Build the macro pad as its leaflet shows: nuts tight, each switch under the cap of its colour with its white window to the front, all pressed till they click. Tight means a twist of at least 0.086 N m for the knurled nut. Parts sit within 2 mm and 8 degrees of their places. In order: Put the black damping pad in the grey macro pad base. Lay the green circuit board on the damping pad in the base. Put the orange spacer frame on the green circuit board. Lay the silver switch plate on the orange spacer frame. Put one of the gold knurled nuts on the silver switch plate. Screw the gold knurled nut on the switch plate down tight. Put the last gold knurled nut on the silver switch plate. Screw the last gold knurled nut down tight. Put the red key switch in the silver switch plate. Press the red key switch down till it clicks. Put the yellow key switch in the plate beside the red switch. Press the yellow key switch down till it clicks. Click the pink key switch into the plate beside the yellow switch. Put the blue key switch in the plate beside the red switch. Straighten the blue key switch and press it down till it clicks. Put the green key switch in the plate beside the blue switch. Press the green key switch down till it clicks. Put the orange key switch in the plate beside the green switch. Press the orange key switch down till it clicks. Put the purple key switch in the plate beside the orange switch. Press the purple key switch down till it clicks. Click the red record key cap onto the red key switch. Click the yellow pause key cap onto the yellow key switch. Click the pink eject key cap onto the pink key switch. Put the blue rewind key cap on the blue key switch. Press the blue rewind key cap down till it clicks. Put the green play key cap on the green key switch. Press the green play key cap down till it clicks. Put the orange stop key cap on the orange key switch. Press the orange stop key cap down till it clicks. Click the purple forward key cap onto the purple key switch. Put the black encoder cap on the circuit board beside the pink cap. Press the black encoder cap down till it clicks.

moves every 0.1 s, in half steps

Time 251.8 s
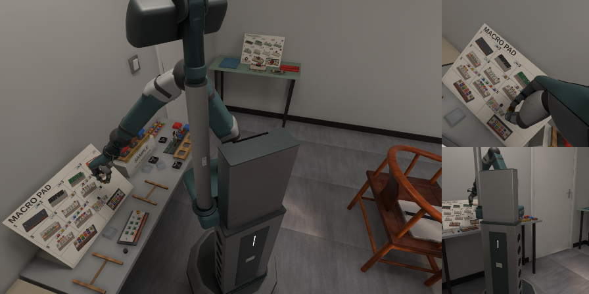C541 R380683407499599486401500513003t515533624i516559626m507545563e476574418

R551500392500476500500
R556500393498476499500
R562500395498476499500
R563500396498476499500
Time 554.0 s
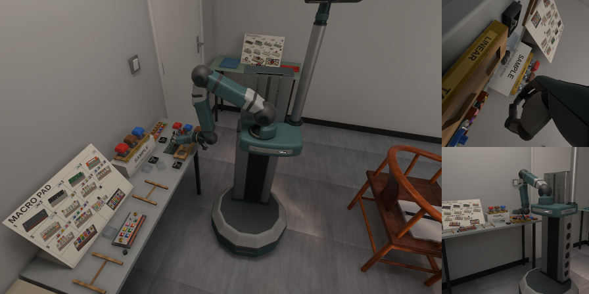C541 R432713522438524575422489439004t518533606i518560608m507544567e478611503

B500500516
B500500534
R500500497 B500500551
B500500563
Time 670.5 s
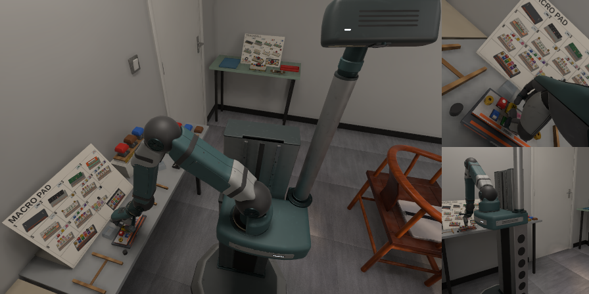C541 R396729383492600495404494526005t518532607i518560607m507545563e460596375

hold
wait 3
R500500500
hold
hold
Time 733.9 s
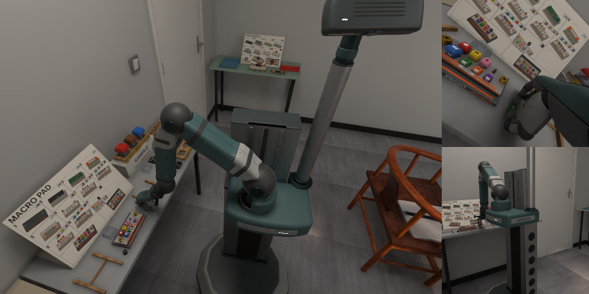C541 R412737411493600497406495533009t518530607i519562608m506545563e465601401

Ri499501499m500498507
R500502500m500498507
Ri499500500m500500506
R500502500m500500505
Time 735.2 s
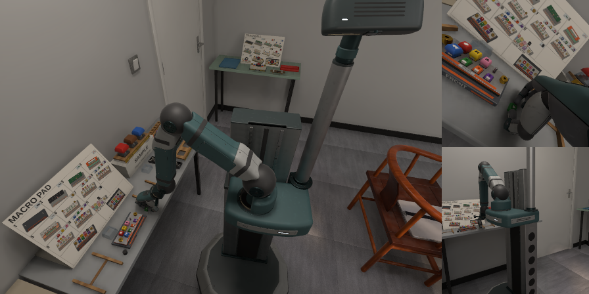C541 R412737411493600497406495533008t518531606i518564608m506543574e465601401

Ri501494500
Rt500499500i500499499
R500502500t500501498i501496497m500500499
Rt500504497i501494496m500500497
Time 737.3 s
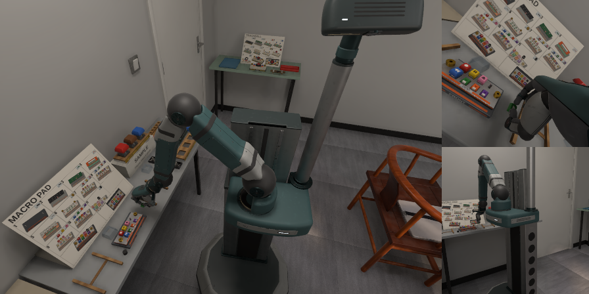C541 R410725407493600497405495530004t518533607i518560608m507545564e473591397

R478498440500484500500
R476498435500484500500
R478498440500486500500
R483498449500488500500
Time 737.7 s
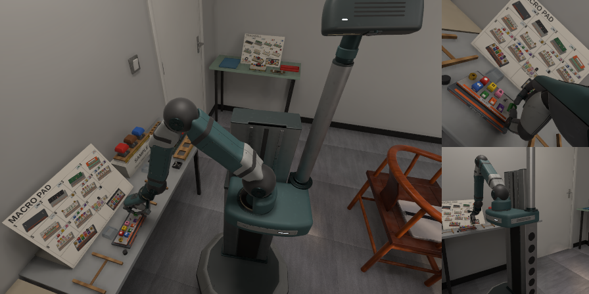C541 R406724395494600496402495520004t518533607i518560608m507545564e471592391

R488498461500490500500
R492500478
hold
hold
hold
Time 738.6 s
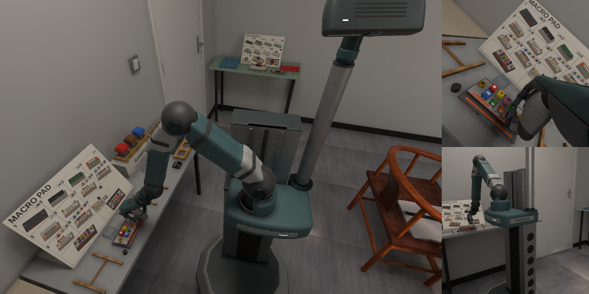C541 R404724389494600496402495517004t518533607i518560608m507545564e470592387

B536500489
B530500491
B516500495
hold
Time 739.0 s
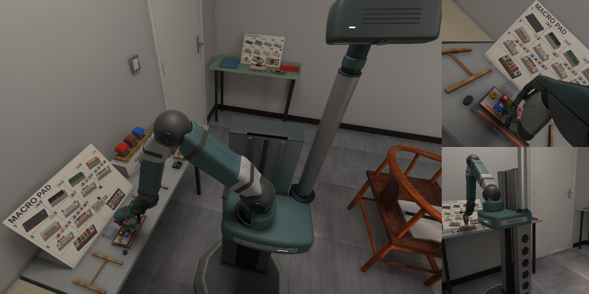C541 R402724381494600497402495519004t518533607i518560608m507545564e467592377

hold
Rt501508496i501493497m500501499
hold
hold
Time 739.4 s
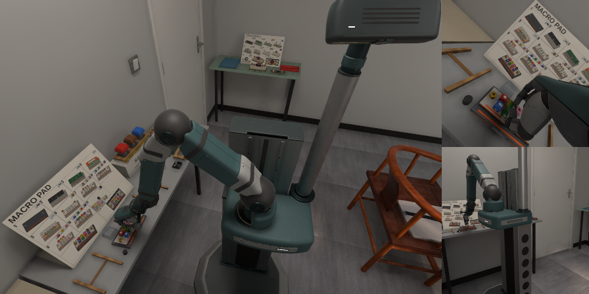C541 R402724381494600496402495519005t518533607i518560608m507545563e467592377

hold
R500512500
R500524500
R502520501
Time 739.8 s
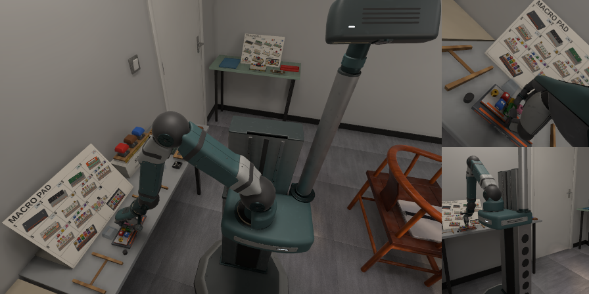C541 R402727381494600496402495519005t518533607i518560608m507546563e466594377

hold
hold
R500500500
hold
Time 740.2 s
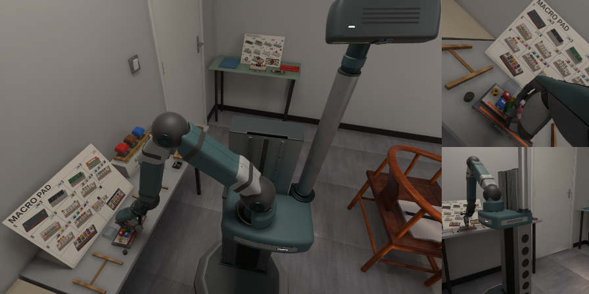C541 R402727381494600496402495519005t518533607i518560608m507546563e465594377

hold
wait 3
R501506498
R501510498
R500508500
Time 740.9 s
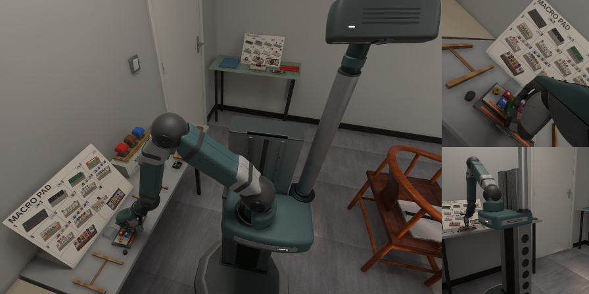C541 R402729381494600496402495519005t518533607i518560608m507546563e465595377

hold
hold
hold
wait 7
Rt500504498i501497499
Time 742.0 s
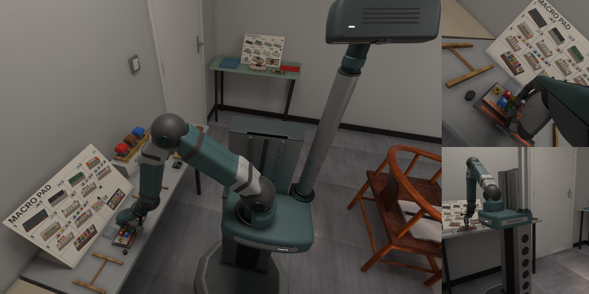C541 R402729381494600496402495519005t518533607i518560608m507546563e464595377

Rt499500500i500499500
Rt500498500i500502500
Rt500497501i499503500
Rt500498500
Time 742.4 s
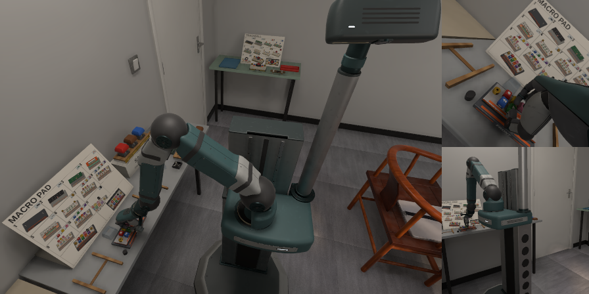C541 R402729381494600496402495519006t518531607i518560608m507546563e464595377

hold
R503498500
R508494499i499503501
R517492498m500499503
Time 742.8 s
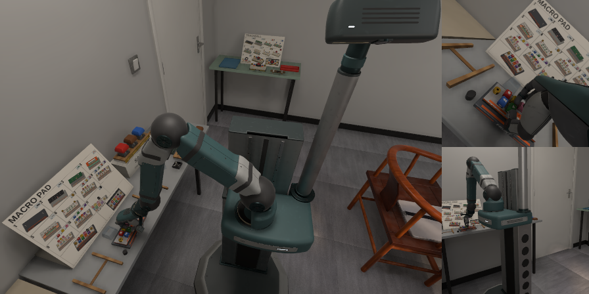C541 R402729381494600496402495519008t518530607i518562608m507546563e465595377

R521494497i500501500m500499506
R517498496
Ri500500499m500500506
Rm500500505
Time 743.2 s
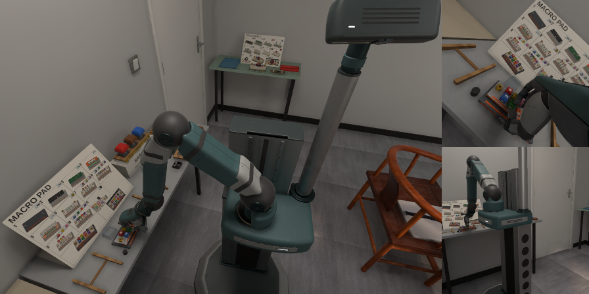C541 R406728380494600496402495519008t518530607i518563608m507544569e466593377

Rm500499505
Rt500501500m500500502
Rm500500502
hold
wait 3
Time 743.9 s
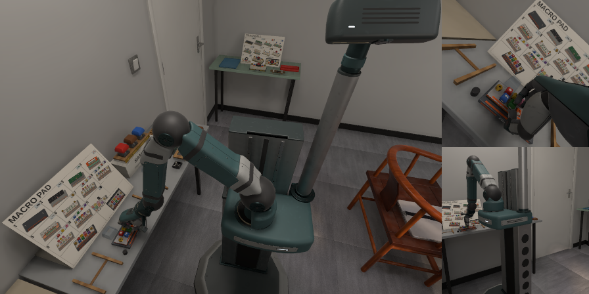C541 R406728380494600496402495519007t518531607i518563608m507544574e466593377

R502504501
R502510501
R500512500
R500510500
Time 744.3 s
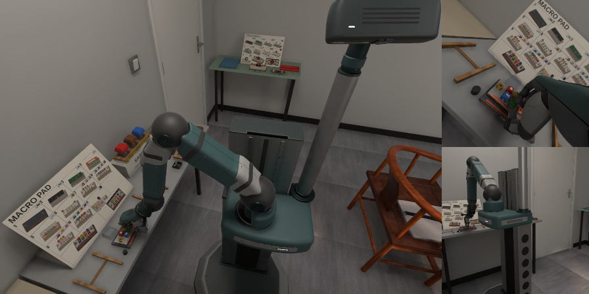C541 R406729381494600496402495519007t518531607i518563607m507544574e465594377

R500508500
hold
Ri500500502
hold
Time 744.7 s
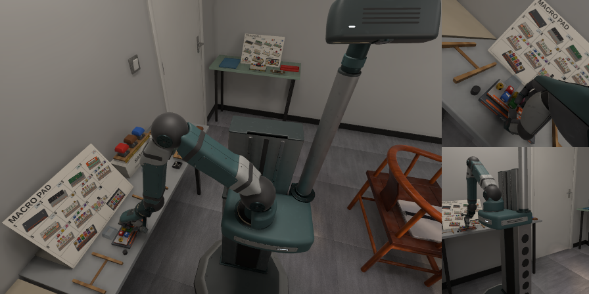C541 R406729381493600496402494519007t518531607i518562606m507544574e465595377

hold
R501496498i499501503
R501488498
R501484498
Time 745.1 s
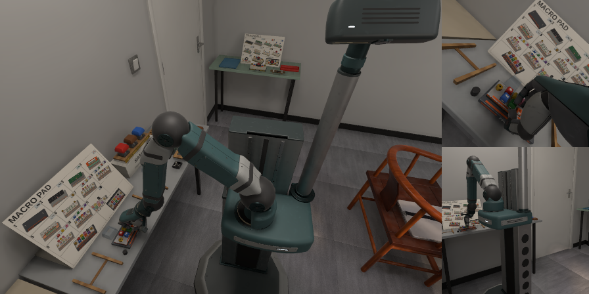C541 R406728380494600496402495519007t518531607i517563609m507544574e466594377

R502482501i500500499
hold
R500496500
hold
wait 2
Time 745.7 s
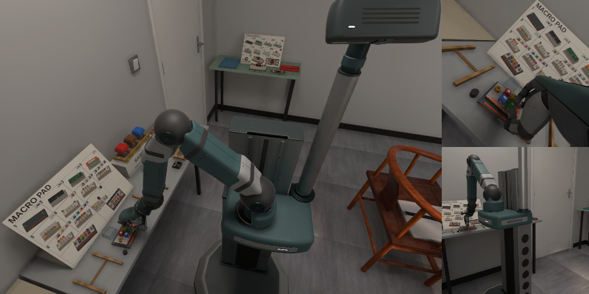C541 R406726381494600496402495519007t518531607i518563608m507544574e467592377

B498500500
B493500500
B486500500
B478500500
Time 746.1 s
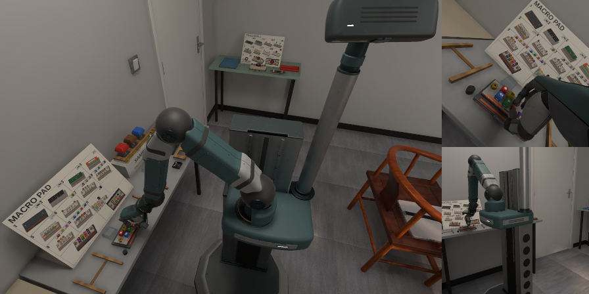C541 R407726384494600496402495519007t518531607i518563608m507544574e468592379

B470500500
B462500501
B456500501
B449500501
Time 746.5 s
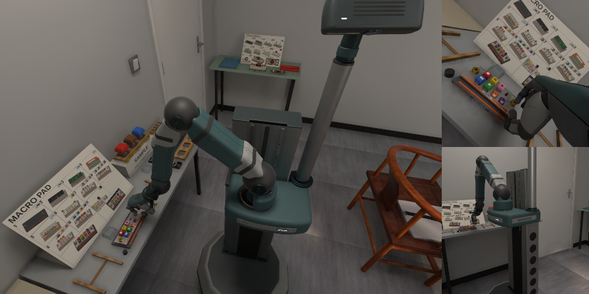C541 R409726398494600496402495519007t518531607i518563608m507544574e471592394

B444500501
B438500501
B434500500
B431500500
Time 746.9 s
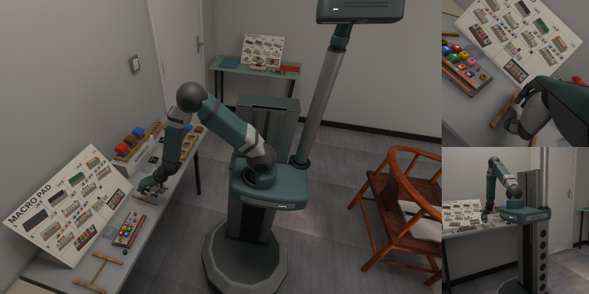C541 R415726426494600496402495519007t518531607i518563608m507544574e476592418

B428500500
B426500500
B425500500
B424500500
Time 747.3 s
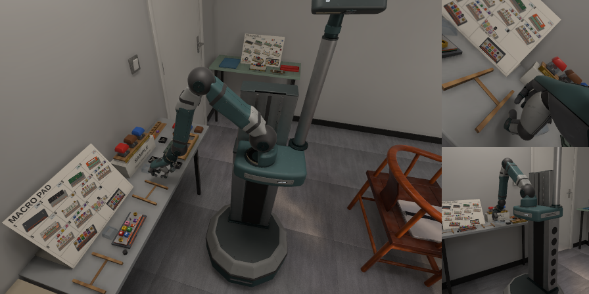C541 R421726456494600496402495519007t518531607i518563608m507544574e482592448

B425500501
B426500500
B428500500
B431500500
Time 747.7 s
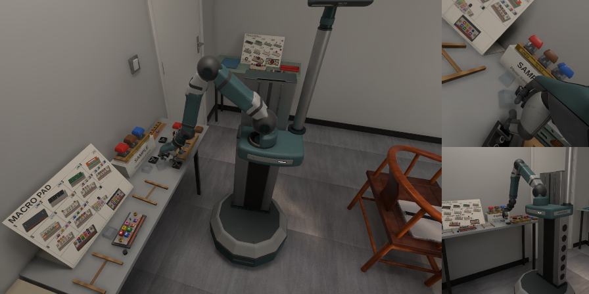C541 R427726485494600496402495519007t518531607i518563608m507544574e488592478

B436500500
B441500500
B446500500
B452500501
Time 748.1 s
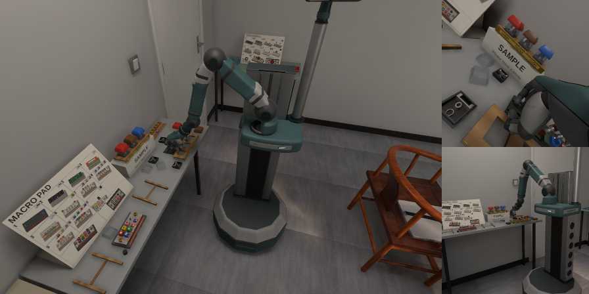C541 R432726509494600496402495519007t518531607i518563608m507544574e493592503

B458500500
B465500500
B473500500
B481500500
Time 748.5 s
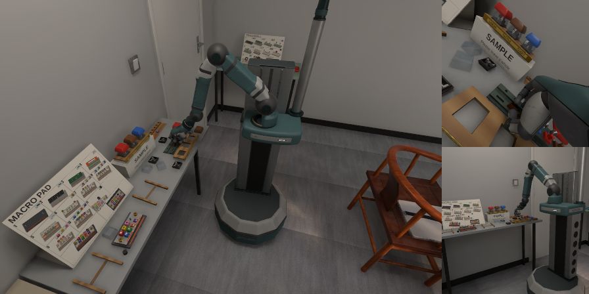C541 R434726521494600496402495519007t518531607i518563608m507544574e496592517

B488500500
hold
hold
hold
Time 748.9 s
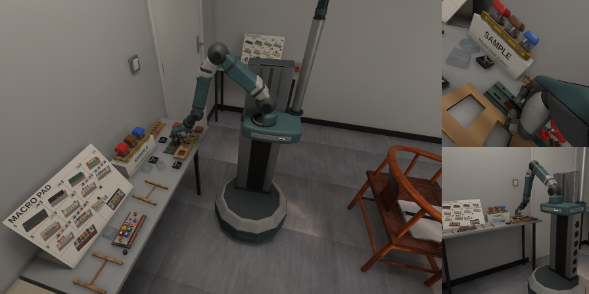C541 R435726524494600496402495519007t518531607i518563608m507544574e496592520

hold
hold
hold
R492482504
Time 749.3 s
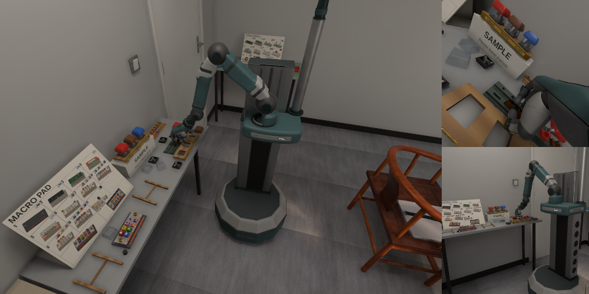C541 R435726524494600496402495519007t518531607i518563608m507544574e496592520

R478466513500502500500
R452470530503502500500
R426486545503504500500
R410496555503504500500
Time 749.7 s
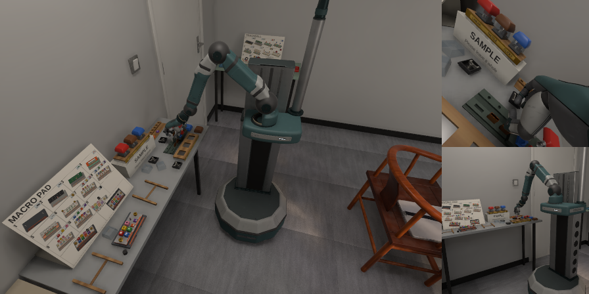C541 R423721531494600498402495521007t518531607i518563608m507544574e497592522

R406498559503504500500
R406498559503504500500
R405500561504504501500
R405500561504502501500
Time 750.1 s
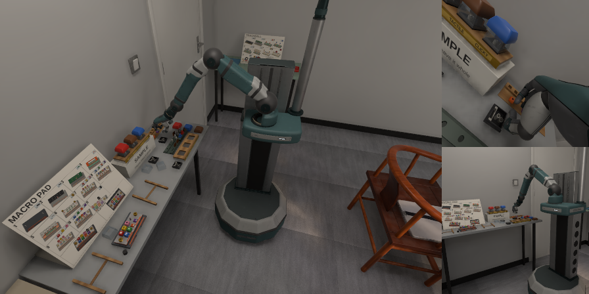C541 R403721543495600500403495523007t518531607i518563608m507544574e490600527

R409504559504502501500
R427524546
R453546531
R477554518502500501500
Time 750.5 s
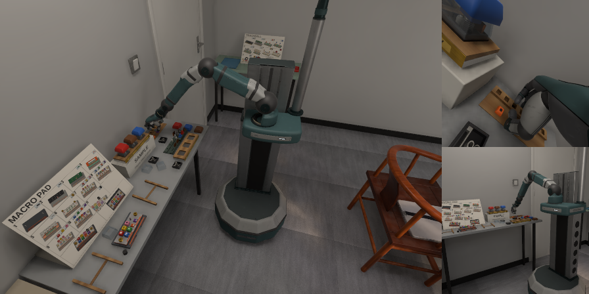C541 R390727551496600502403495524007t518531607i518563608m507544574e483613531

R494546508
R500526500
R501510498
R500500500
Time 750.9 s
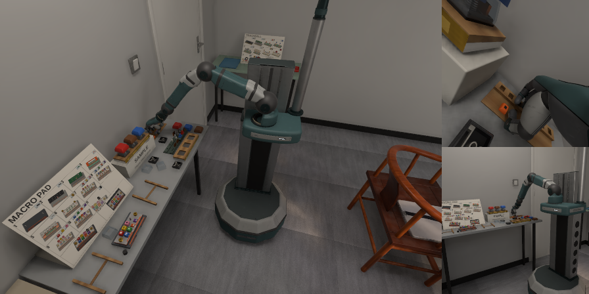C541 R390732552495600502403495524007t518531607i518563608m507544574e481618532

hold
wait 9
R497510487
R495522481500498500500
R496526483500498500500
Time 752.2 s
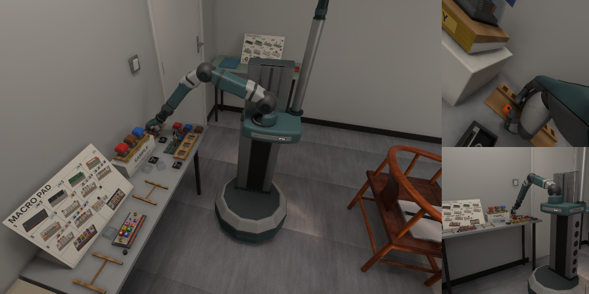C541 R389734550495600502403495523007t518531607i518563608m507544574e480620531

R501524493
R501512498
hold
hold
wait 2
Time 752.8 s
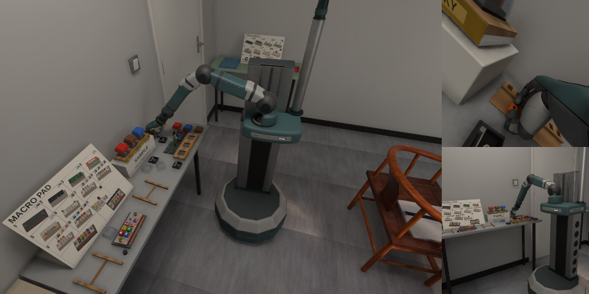C541 R389736549495600502403494523007t518531607i518563608m507544574e480621531

Rt500505500i501495500
hold
hold
R501504498t500500499i500499499
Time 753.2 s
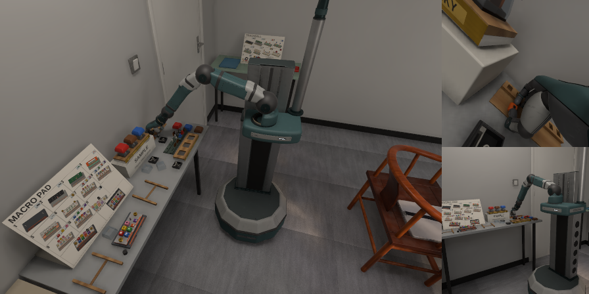C541 R389736549495600502403494523004t518533607i518561608m507544574e480621531

Rt500502498i500496498m500500498
Rt500505496i501494496m500500497
R500496500t500506497i501493497m500500497
R500484500t501507497m500500497
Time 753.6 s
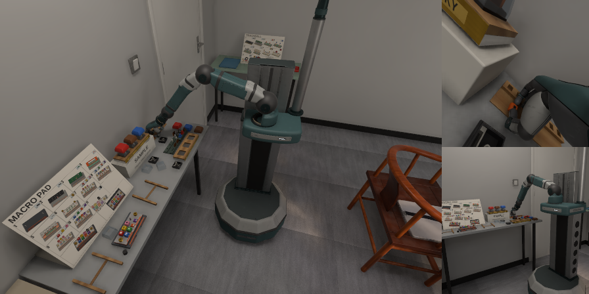C541 R389736549495600502403495523004t518533606i518560607m507544572e480621531

R500468500m500500497
R500454500m500500497
R500450500m500500497
R500456500
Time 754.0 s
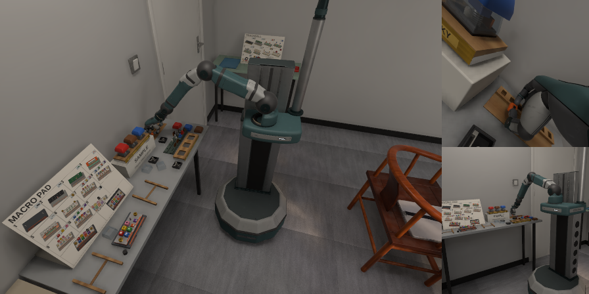C541 R389728549495600502403494523004t518533607i518560608m507544568e482616530

R500472500m500500497
hold
Rm500500497
hold
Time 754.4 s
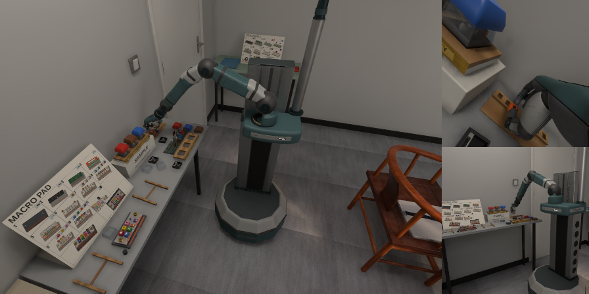C541 R389725549495600502403495523004t518533607i518560608m507544564e483613530

hold
Rm500501498
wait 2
R518498494
R539494491
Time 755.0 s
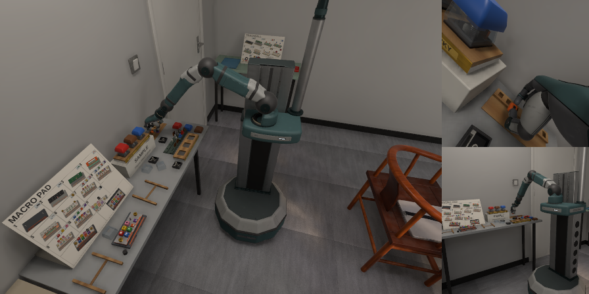C541 R391724548495600502403495523005t518533607i518560608m507545562e483612530

R561490486
R575490482
R586490478501498498500
R592490478
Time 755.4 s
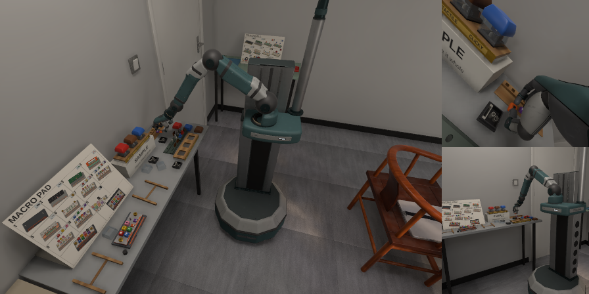C541 R405723545494600502403494523005t518533607i518560608m507545562e489602528

R595488477
R595490477
R588490479501498498500
R578492482
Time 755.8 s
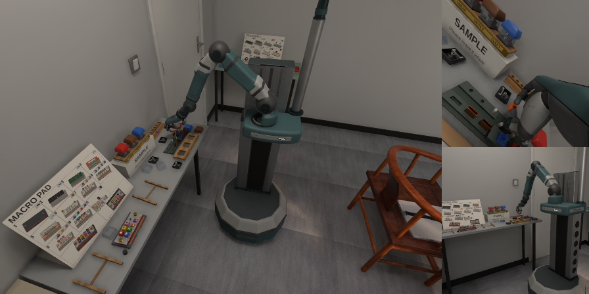C541 R426720540494600503403494521005t518533607i518560608m507545562e497592527

R560492485
R542496488
R521498494
R507500498
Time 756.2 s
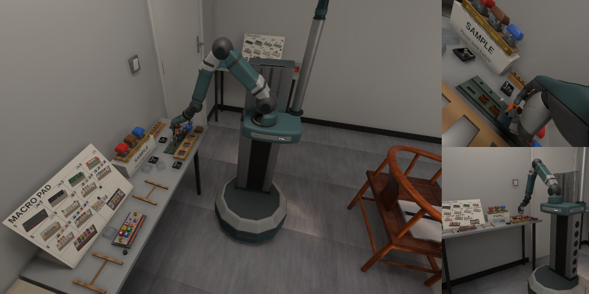C541 R433719538495600503402494521005t518533607i518560608m507545562e501588526

hold
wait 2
B501500500
B506500500
B514500500
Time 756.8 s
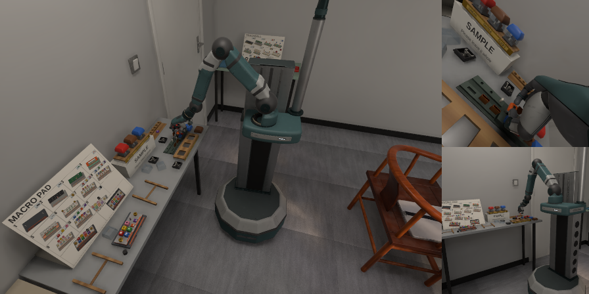C541 R433719538495600503402494521005t518533607i518560608m507545562e501588525

B522500500
B529500500
B536500500
B542500500
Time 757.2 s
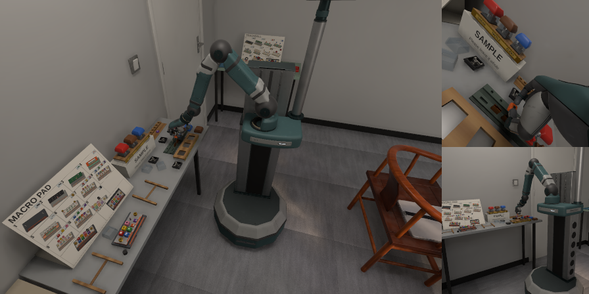C541 R431719526495600503402494521005t518533607i518560608m507545562e499588514

B548500500
B554500500
B560500500
B564500500
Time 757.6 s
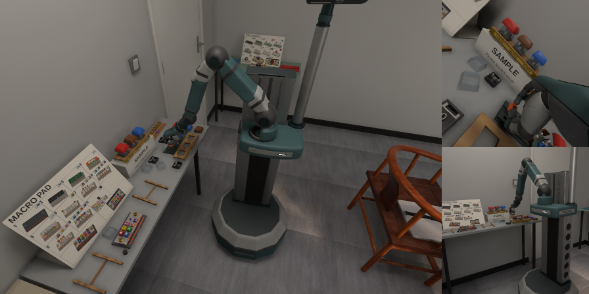C541 R427719505495600503402494521005t518533607i518560608m507545562e494588492

B568500500
B571500500
B573500500
B575500500
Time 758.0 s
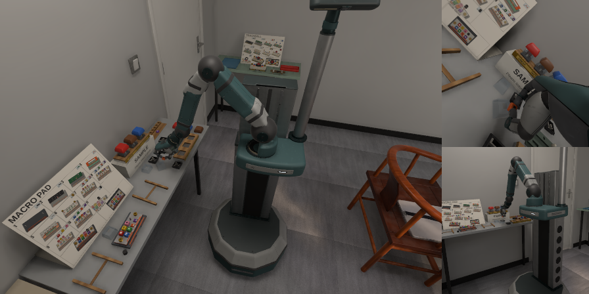C541 R421719476495600503402494521005t518533607i518560608m507545562e489588464

B576500500
B576500500
B576500500
B574500500
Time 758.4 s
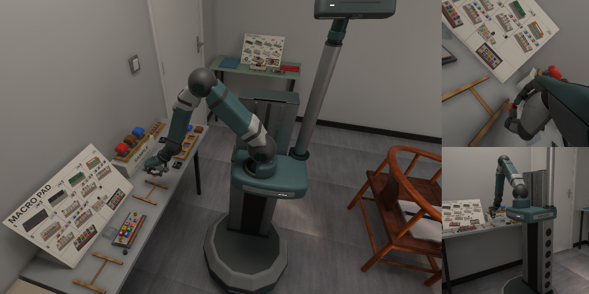C541 R415719446495600503402494521005t518533607i518560608m507545562e483588433

B572500500
B569500501
B566500501
B562500500
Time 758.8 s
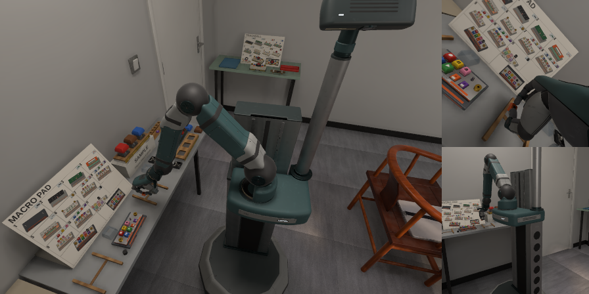C541 R409719417495600503402494521005t518533607i518560608m507545562e477588405

B557500500
B551500500
B545500500
B538500500
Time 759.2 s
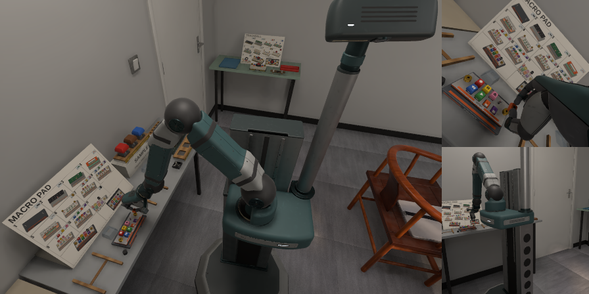C541 R406719398495600503402494521005t518533607i518560608m507545562e473588383

B532500500
B525500500
B518500500
B509500500
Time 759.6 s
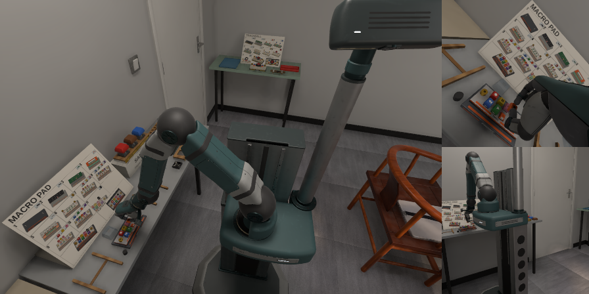C541 R403719385495600503402494521005t518533607i518560608m507545562e471588372

hold
hold
hold
hold
